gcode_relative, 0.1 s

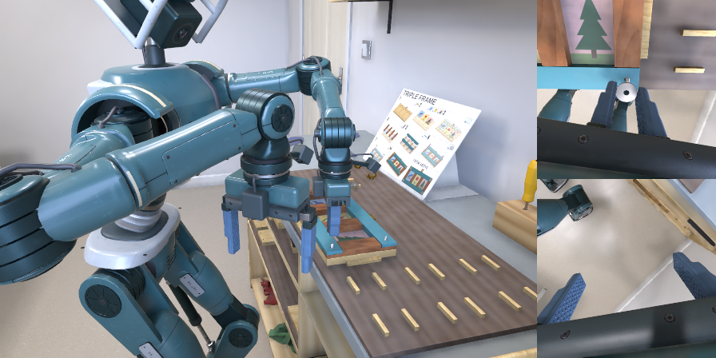R 300 -330 194, 0 0 -100, 94 -34 0, 110. L 405 -57 96, 0 0 -100, 12 -99 0, 25. Base. Camera 368 -844 515, -12 92 -36, 99 12 -2

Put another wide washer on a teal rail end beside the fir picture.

T2 G91 G1 X-0.6 Y-0.8 Z-6.0 A0.0 B0.0 C0.0 S20.0
